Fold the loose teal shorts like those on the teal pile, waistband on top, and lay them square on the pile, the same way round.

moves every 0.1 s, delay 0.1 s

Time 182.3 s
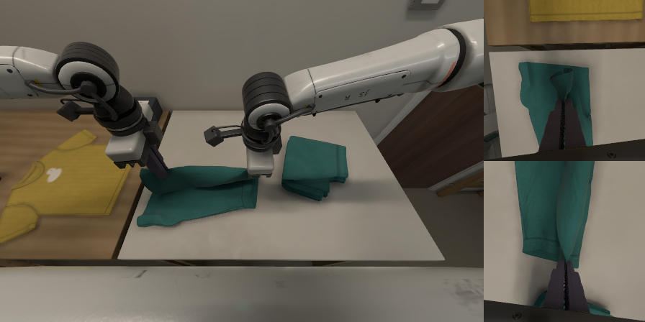C554 R508601310500598519497481598003e582517294 L448595305500600500489500599003e383515271 E500554

R501497510499500500500 L501494513501501500500
R501498506 L501496509e505495503
R500500501501500500500 L500500503501500500500
R499503496503500500500 L499504496502500500500
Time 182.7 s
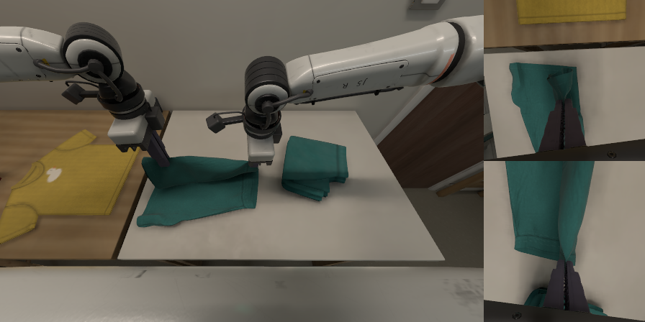C555 R509599314500598518497482598003e582517293 L449593311500600501490499600003e385513272 E500554

R499507491504500500500 L498510490503499500500
R499510487504500500500 L497514486503498500500
R499512485504500500500e495499501 L497516483502498500500
R499512485504500500500 L497517482502499500500
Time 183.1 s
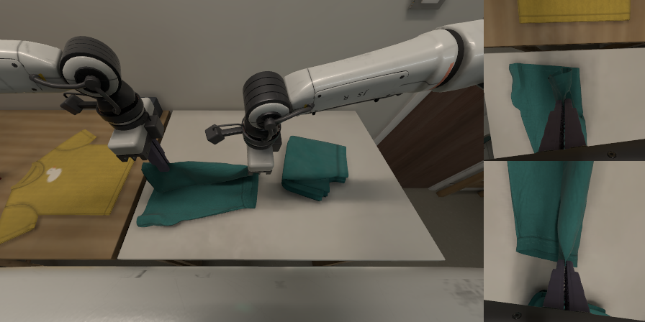C554 R508603310500597524497476597003e580517294 L448597306500600505489495599003e381515270 E500554

R499511487504500500500 L497517484502499500500
R498510488504500500500 L498515486502498500500
R499510489504500500500 L498514486502498500500
R499510490504500500500 L498514486502498500500
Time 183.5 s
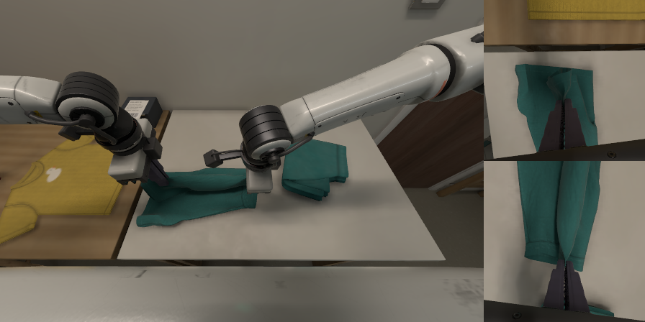C554 R508607305500596529497471596003e578518295 L447603300500600507487493599003e379518268 E500554

R499509491504500500500 L498513487502498499500
R500509491504500500500 L498513487502498499500
R499509491504500500500 L498514486502498500500e497504497
R499509492504500500500 L499513487502498500500
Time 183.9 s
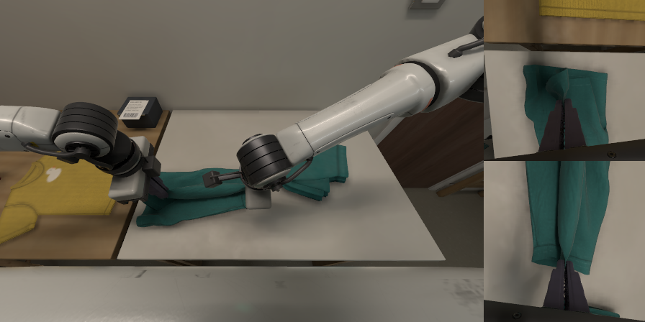C554 R508611301500594535497465594003e575520296 L446609294500599510484490598003e377521265 E500554

R500506495 L499508492
hold
R500500500
hold
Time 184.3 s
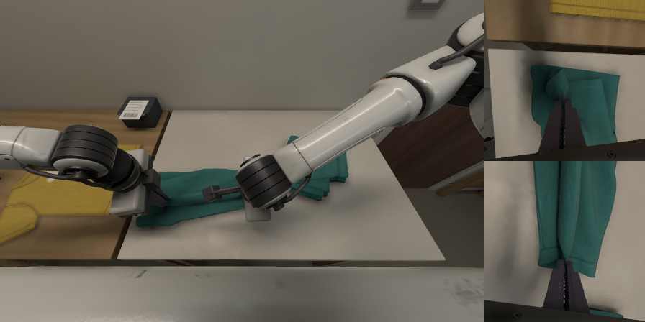C554 R507613298500593538497462592003e572522296 L446613290500599512483488598003e376522265 E500554

hold
hold
R500496503499500499500 L501492505
R500492506497500499500 L501485511499501501500
R501491507495500500500 L501482513
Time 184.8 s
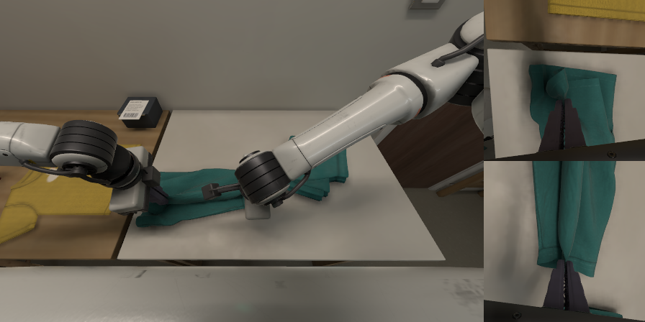C554 R507612299501593537497463593003e573521296 L446611292500599512483488598003e376522265 E500554

R501492507495500500500 L502482513499501500500
R501492508496500500500 L501483513498501500500
R500491507496500500500 L501484514498502500500
R501492508496500500500 L502485515
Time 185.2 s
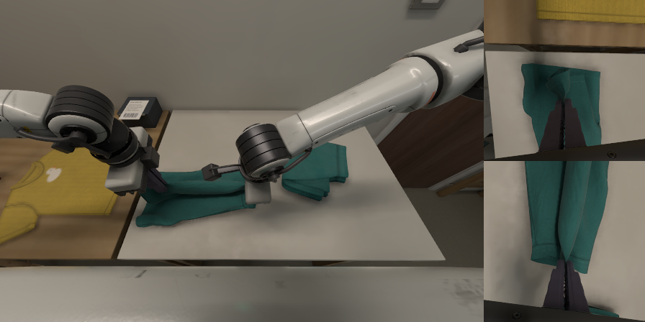C554 R508609303500595530497470595003e576519295 L446603297500600509485491599003e378518266 E500554

R501492508496500500500 L501485515499501500500
R501492509496500500500 L501485515499502501500
R501493509497500500500 L501486516499502500500
R501493510497500500500 L501487516498502500500e508490506
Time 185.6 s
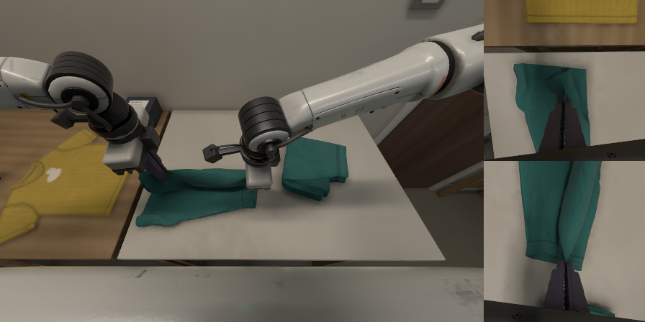C554 R508605306500597524497476597003e579518294 L447597304500600507488493599003e380516268 E500554

R501493510497500500500 L501488517e509491507
R501494511498500500500 L501488517499502500500
R501494511498500500500 L501488517499502500500
R501493511497500500500 L501488518499502500500
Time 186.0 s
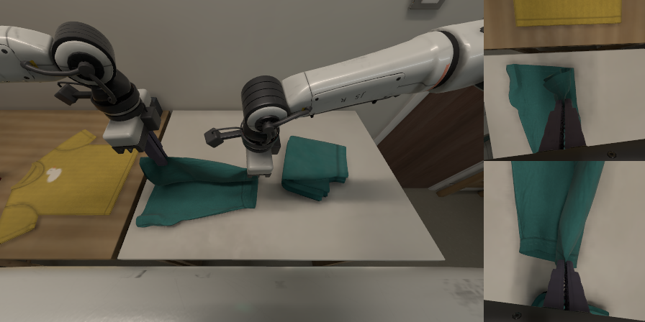C554 R508602311500598521496479598003e581517294 L448591311500600504491496599003e383513270 E500554

R502494512497500500500 L501489519499502501500
R502495512498500500500 L501490519498502501500
R501495512498500500500 L500490519498502500500
R501494512498500500500 L500491519499502500500
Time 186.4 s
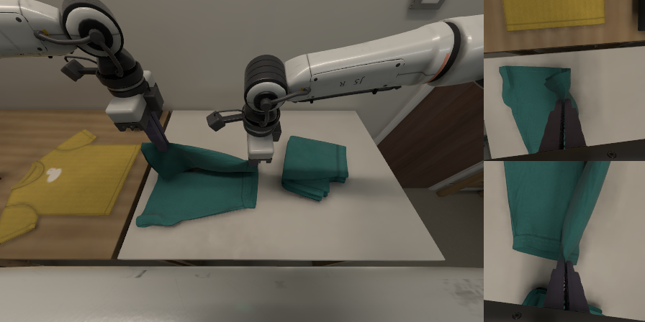C555 R509599317500599516497484599003e581517294 L448586320500600501494499600003e388511275 E500554

R501495512498500499500 L500492518499502500500
R502497508 L500495512
R501499503499500500500
hold
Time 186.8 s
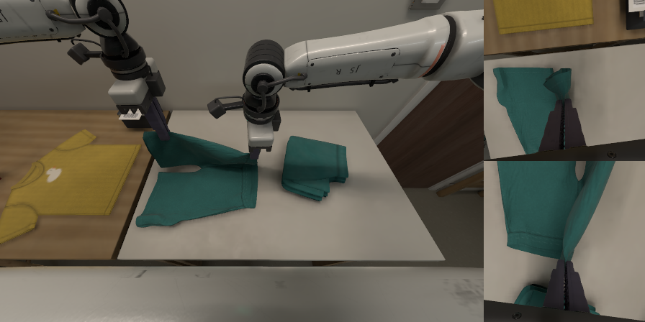C555 R509598320500599514496486599003e581517294 L448584326500600500496500600003e391511277 E500554

hold
hold
hold
L500499500
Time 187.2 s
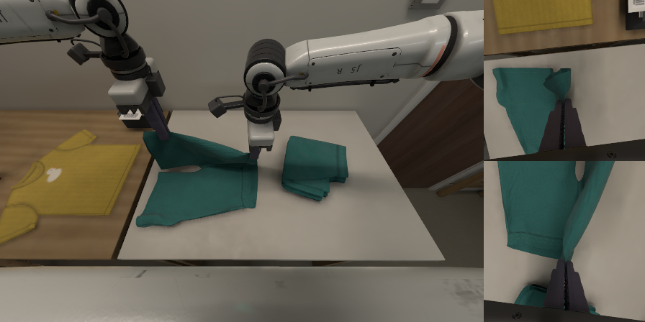C555 R509598320500599514496486599003e581517294 L448584326500600500496500600003e391511277 E500554

hold
hold
hold
hold
hold
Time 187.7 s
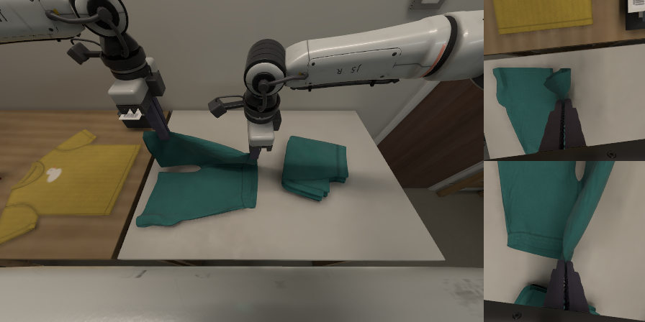C554 R509598320500599514497486599003e581517294 L448584326500600500496499600003e391511277 E500554

hold
hold
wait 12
R501504498e498497500 L499508499500501500500
R501507497501500499500e498498500 L499516498500502500500
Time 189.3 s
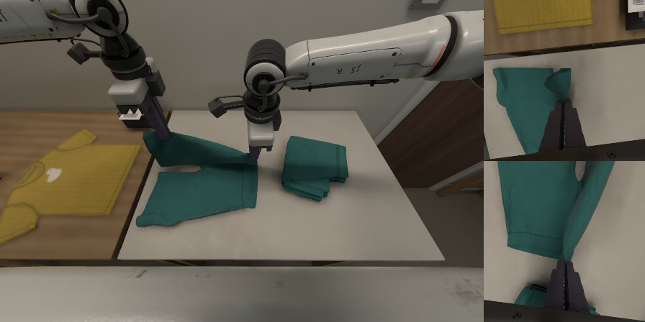C554 R509598320500599514497486599003e581517294 L448584326500600500496499600003e391511277 E500554

R500507496502500499500 L499517496500502500500
R500505496502500500500 L499513494500502500500
R500504495 L499509491
R500504492501500500500 L499507488501499500500
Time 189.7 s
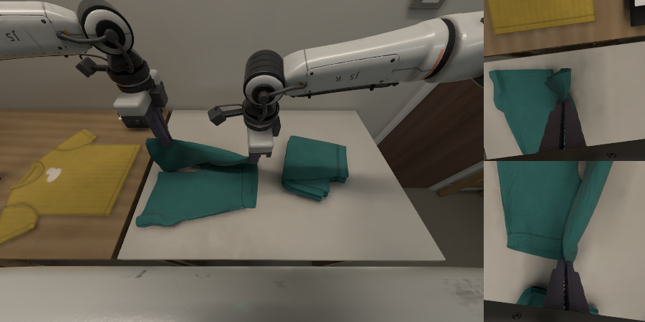C555 R509600319501599517497484599003e581517294 L448590324500600501499499600003e390513277 E500554

R499503491502501500500 L499506485501498500500
R499502491502500500500 L499505483501498500500e492498492
R499502491502500500500 L499504481e491499491
R499503490502500500500 L499504481501499500500e491501491
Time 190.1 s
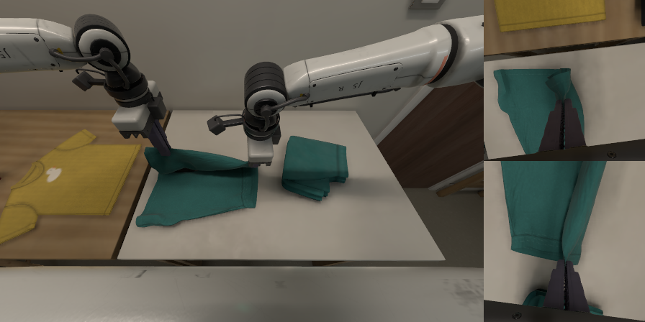C554 R509602315500598519497481598003e581517294 L447593318499600502497498600003e386514275 E500554

R499504489502500500500 L499505482501498500500e492501492
R499503490502500500500 L499506482e493502493
R499504491502500500500 L499507484501498500500e493502493
R499504491502500500500 L499508485501498500500
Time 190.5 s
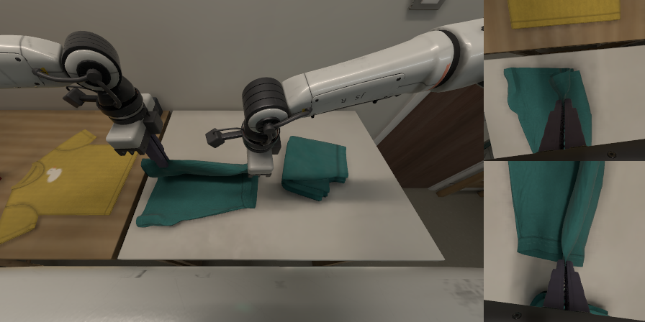C554 R509603311500597522497478597003e580516294 L447595310499600504495496600003e383514271 E500554

R499504491502500500500 L499508485501498499500
R499505491503500500500 L499510485501498499500
R499505491503500500500 L499510486501498500500
R499506491503500500500 L499510486501497500500
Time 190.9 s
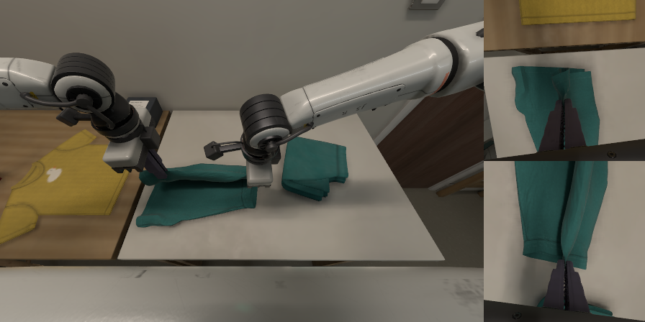C554 R508605307500597526497474597003e579517294 L446599303500600506492494600003e380516268 E500554

R500506491503500500500 L499510487502497500500
R499506492503500500500 L499511487502498500500
R499506492502500500500 L499512488501498500500
R500507492503500500500 L499512489501498500500
